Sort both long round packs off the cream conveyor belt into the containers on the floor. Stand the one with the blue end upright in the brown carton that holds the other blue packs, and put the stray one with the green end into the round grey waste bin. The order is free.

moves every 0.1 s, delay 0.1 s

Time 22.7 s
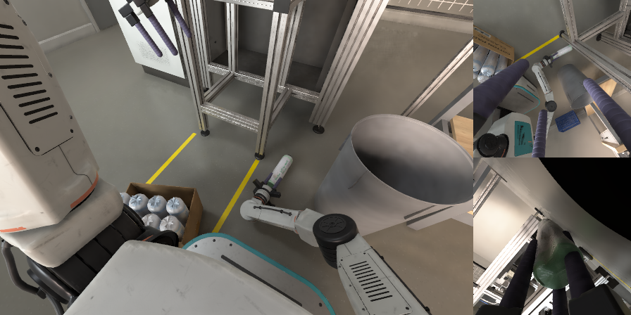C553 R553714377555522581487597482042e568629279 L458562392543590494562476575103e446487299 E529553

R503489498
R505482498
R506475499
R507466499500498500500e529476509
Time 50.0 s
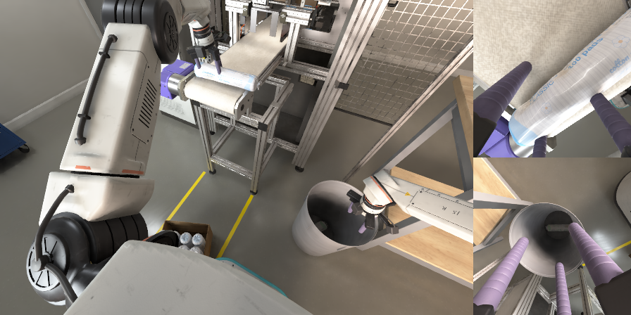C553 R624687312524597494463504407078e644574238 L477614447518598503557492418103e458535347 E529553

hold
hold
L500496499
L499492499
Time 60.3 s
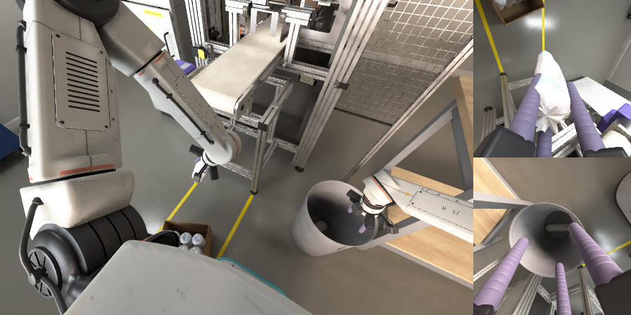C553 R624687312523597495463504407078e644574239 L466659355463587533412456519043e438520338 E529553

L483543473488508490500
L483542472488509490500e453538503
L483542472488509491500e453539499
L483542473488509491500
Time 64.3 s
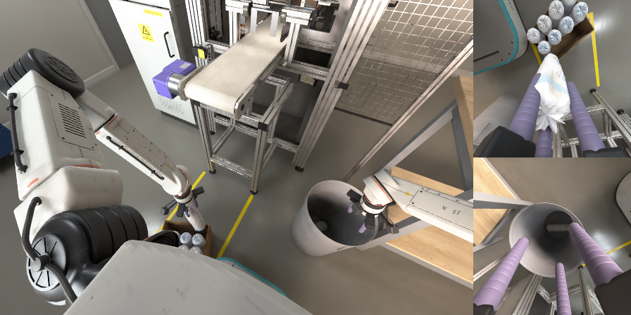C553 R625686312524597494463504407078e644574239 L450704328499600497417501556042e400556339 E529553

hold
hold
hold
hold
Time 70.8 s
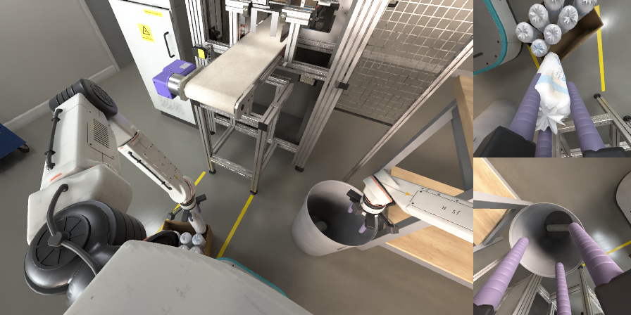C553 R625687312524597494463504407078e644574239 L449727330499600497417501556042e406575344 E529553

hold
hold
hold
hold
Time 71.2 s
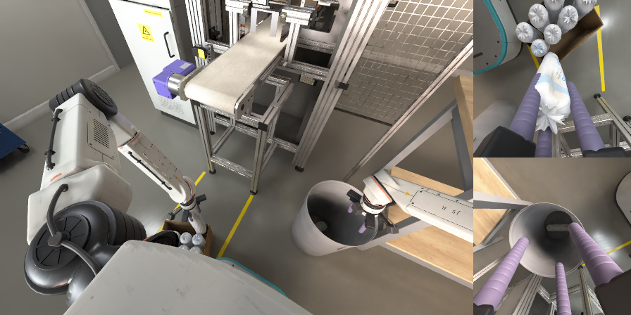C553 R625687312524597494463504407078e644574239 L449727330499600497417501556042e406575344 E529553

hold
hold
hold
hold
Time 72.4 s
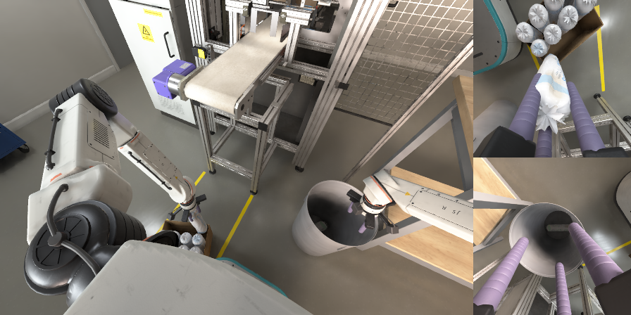C553 R625687312524597494463504407078e644574239 L449727330499600497417501556042e406575344 E529553

hold
hold
hold
hold
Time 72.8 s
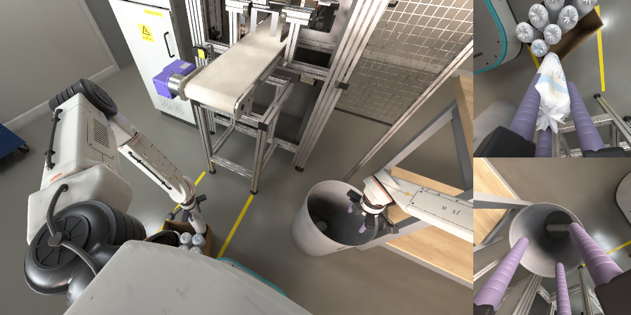C553 R625687312524597494463504407078e644574239 L449727330499600497417501556042e406575344 E529553

hold
hold
hold
hold
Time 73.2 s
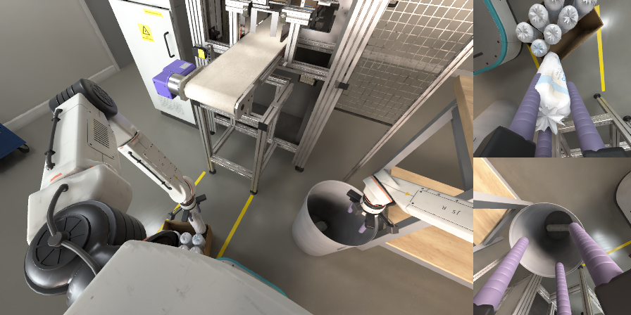C553 R625687312524597494463504407078e644574239 L449727330499600497417501556042e406575344 E529553

hold
hold
hold
hold
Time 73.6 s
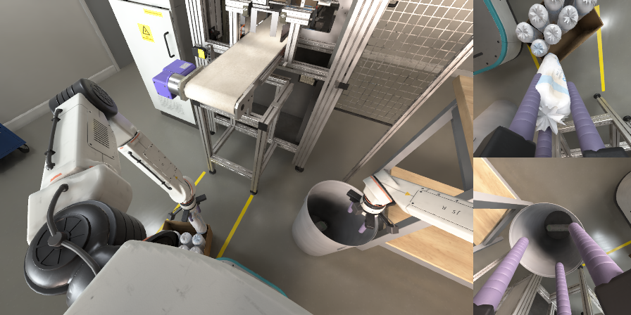C553 R625687312524597494463504407078e644574239 L449727330499600497417501556042e406575344 E529553

L499500499
L498501499
L498502499
L497504500
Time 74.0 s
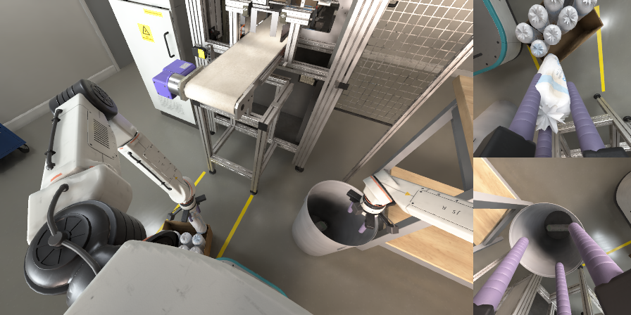C553 R625687312524597494463504407078e644574239 L448727330499600497417501556042e406576344 E529553

L497508500
L497512499
L498518498
L499525499
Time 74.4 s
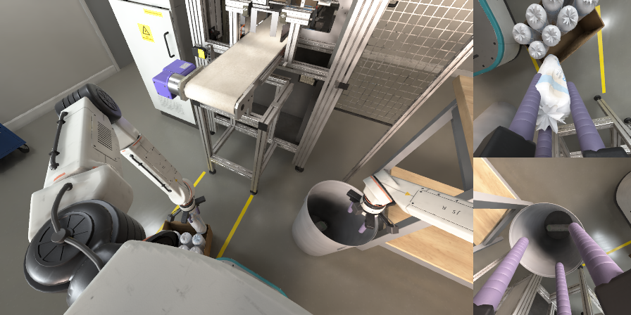C553 R625687312524597494463504407078e644574239 L447732330499600497417501556042e407579345 E529553

L501531499e512528502
L501536499
L502540499
L502542499501500500500
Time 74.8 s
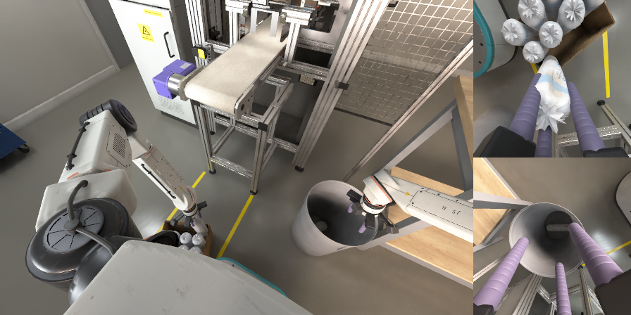C553 R625687312524597495463504407078e644574239 L447747330499600496417501556042e413591346 E529553

L502543498
L502542498
L502540499
L502537499501500500500
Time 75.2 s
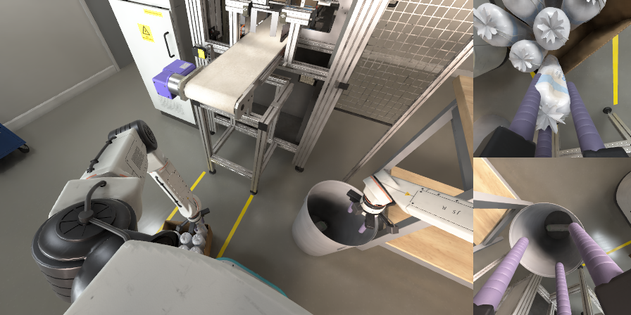C553 R625687312524597495463504407078e644574239 L448767329499600497417501556042e423607344 E529553

L501532499
L501527500e515525490
L501519500e511518492
L501513500e508513494
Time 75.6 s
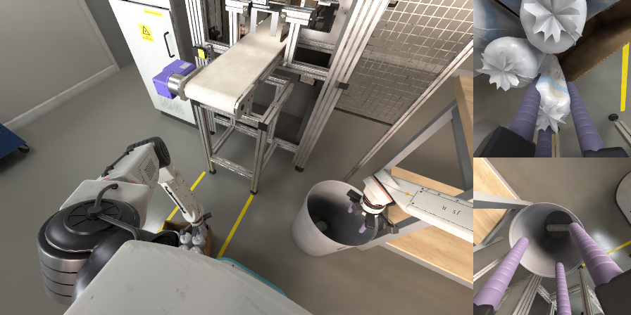C553 R625687312524597494463504407078e644574239 L448781329498600497417500556042e431620340 E529553

L500507500e506508496
L499504500e504505497
L500501500e503502499
Le502501500
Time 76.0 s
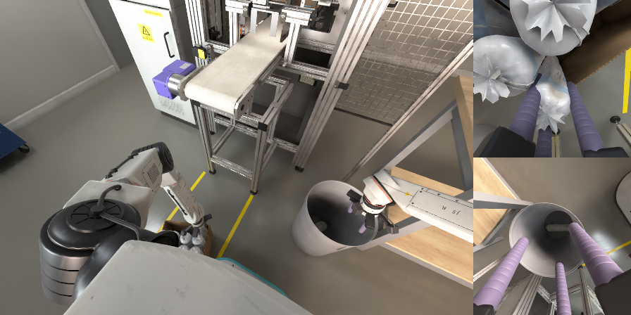C553 R625687312524597494463504407078e644574239 L449785329498600498417500556042e433624338 E529553

hold
hold
hold
hold
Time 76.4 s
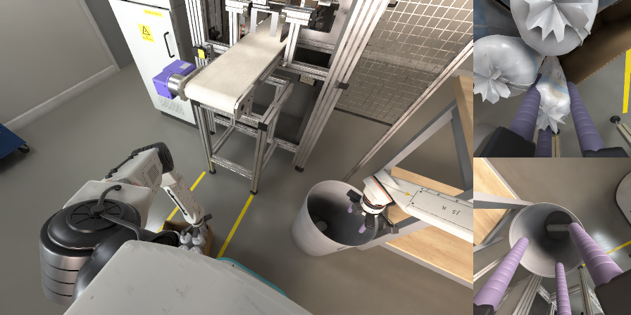C553 R625687312524597494463504407078e644574239 L449785329498600498417500556042e433624338 E529553

hold
hold
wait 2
L500499500500500500532
hold
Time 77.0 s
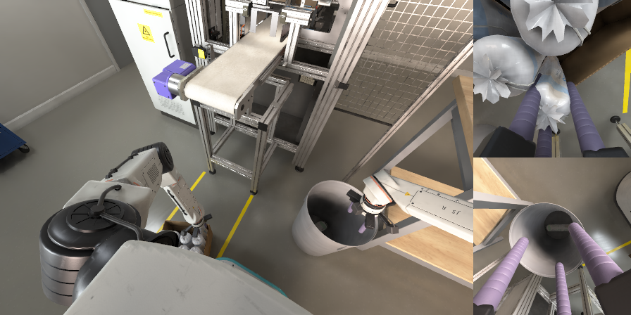C553 R625687312524597494463504407078e644574239 L449785329498600498417500556042e433624338 E529553

hold
hold
hold
hold
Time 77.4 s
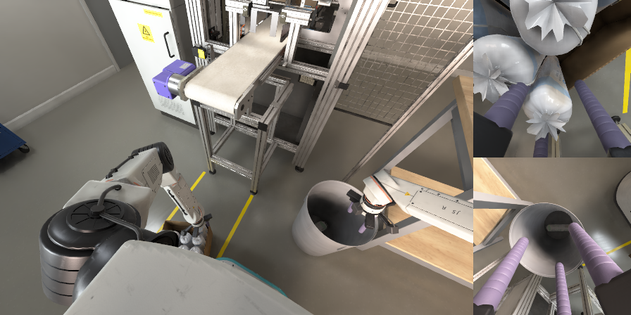C553 R625687312524597494463504407078e644574239 L449785329498600497417500556074e433624338 E529553

hold
L500496499
L500491499
L499484500
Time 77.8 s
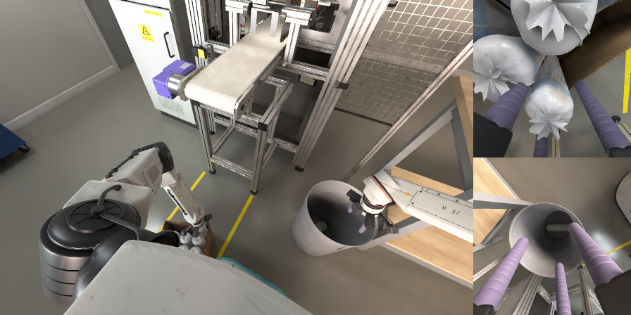C553 R624687312524597494463504407078e644574239 L449784329498600497417500556074e433624338 E529553

L499476500
L500467499e485474511
L500460500e482468512
L499454500e480462512
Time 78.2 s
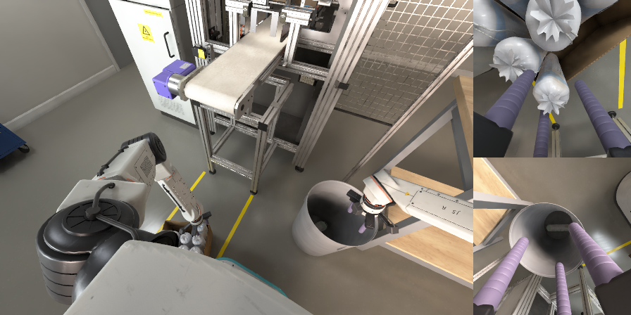C553 R625687312524597494463504407078e644574239 L449774329499600498417500556074e427615342 E529553

L499449499e481458511
L500450499e481459507
L499454499e483463504
L499462498e488469503
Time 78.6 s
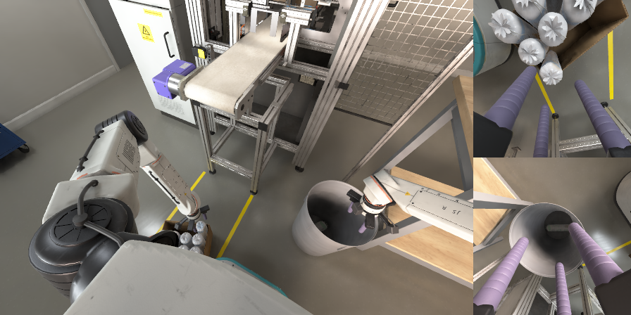C553 R625687312524597494463504407078e644574239 L449753329499600498417500556074e416598345 E529553

L500470498e492475502
L499478499e495482501
L499486500e498489501
L499493500e501496501
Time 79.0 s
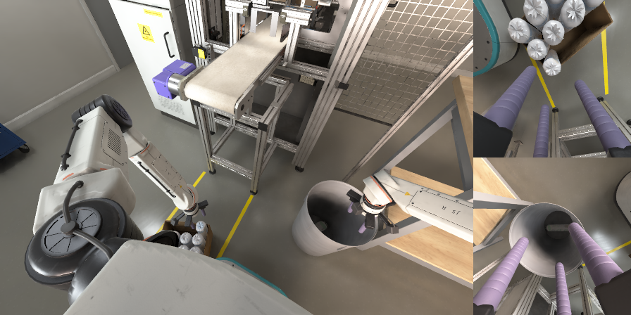C553 R625687312524597494463504407078e644574239 L449739329499600498417500556074e410586345 E529553

L500497499e502499501
Le503501501
hold
hold
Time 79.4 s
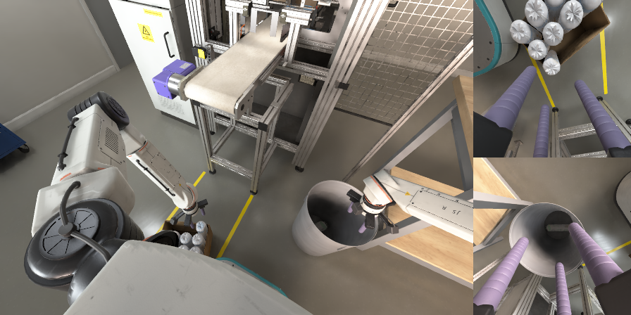C553 R625687312524597494463504407078e644574239 L449737329499600497417500556074e410585345 E529553

hold
hold
hold
hold
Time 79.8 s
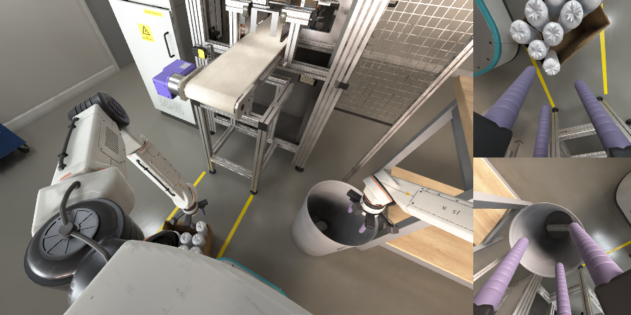C553 R625687312524597494463504407078e644574239 L449737329498600497417500556074e410585345 E529553

hold
hold
hold
hold
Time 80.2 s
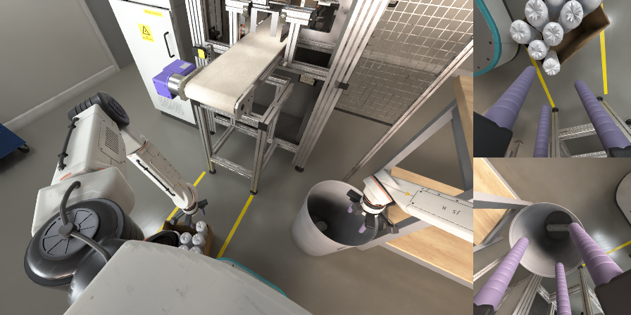C553 R625687312524597494463504407078e644574239 L449737329498600497417500556074e410585345 E529553

done
